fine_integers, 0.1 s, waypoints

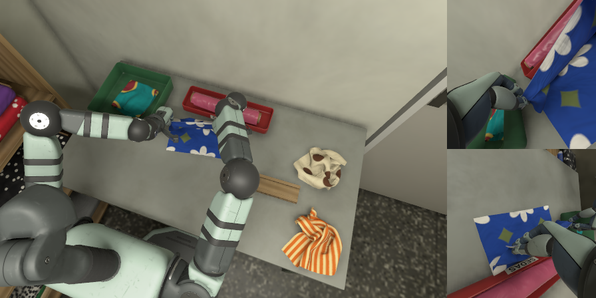R 581 -116 82, 33 -26 -91, -50 77 -40, 0, tips 11 35 106, 18 41 105, 1 42 107, -10 38 102. L 549 107 80, 14 4 -99, -98 -14 -15, 0, tips 9 -36 104, 17 -41 105, 3 -42 106, -11 -39 102. Base. Camera 141 -262 957, 39 15 -91, 34 -94 -1
58116,-11634,8198,-8462,27212,-5202,0,1135,3477,10570,1806,4123,10520,132,4235,10667,-1033,3816,10246,54906,10653,8025,-22758,19779,-1275,0,893,-3646,10437,1716,-4100,10509,264,-4248,10565,-1093,-3866,10173,0,0,0

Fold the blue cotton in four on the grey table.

57933,-11706,7975,-8395,27198,-5026,70,1487,5818,9693,1646,2993,10072,371,3363,10231,-1029,3792,10234,54718,10617,7822,-22773,19924,-1509,0,1485,-5501,9660,1601,-2866,9968,354,-3653,10301,-1093,-3859,10172,-40,-42,-4
